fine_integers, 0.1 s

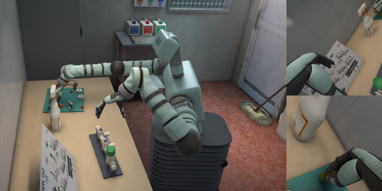R 762 -131 51, 0 0 -100, 79 61 0, 1, tips 13 31 104, 21 43 105, 5 45 105. L 406 365 329, -1 0 -100, -100 0 1, 81, tips 13 10 103, 18 -89 104, 3 -90 105. Base. Camera 347 1303 973, -5 -86 -50, -100 1 8
76194,-13092,5070,-13887,-28143,21,73,1304,3081,10402,2074,4280,10504,463,4548,10513,40635,36478,32925,22194,-22135,-62,8060,1273,1034,10331,1782,-8903,10426,345,-8952,10525,0,0,0

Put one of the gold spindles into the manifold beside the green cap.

76104,-13069,7485,-13888,-28137,13,0,1374,3870,10139,1929,3866,10339,452,4071,10298,40599,36486,32937,22203,-22143,-67,8060,1272,1032,10332,1782,-8902,10426,345,-8951,10525,-2,-1,-3
